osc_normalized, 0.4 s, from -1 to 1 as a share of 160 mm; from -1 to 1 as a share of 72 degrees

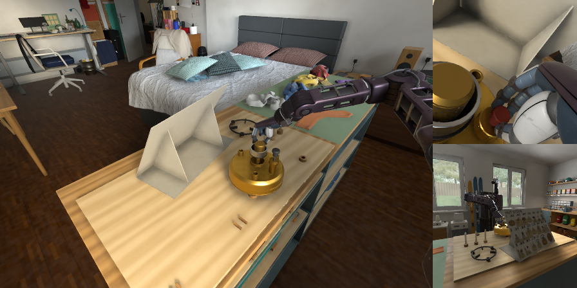R 421 -435 132, 8 15 -98, 91 -42 0, 7, tips 6 30 102, 22 51 105, 4 50 104, -8 35 47, -18 35 42. Base. Camera 418 204 573, 20 -79 -58, -97 -24 -1

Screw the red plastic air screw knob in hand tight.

[-0.002, -0.001, 0.001, 0.000, 0.000, 0.000, 1.00, 0.014, -0.006, -0.005, -0.001, 0.011, 0.006, -0.001, 0.017, 0.010, 0.000, 0.000, 0.000, 0.000, 0.000, 0.000, 0.000, 0.000, 0.000]
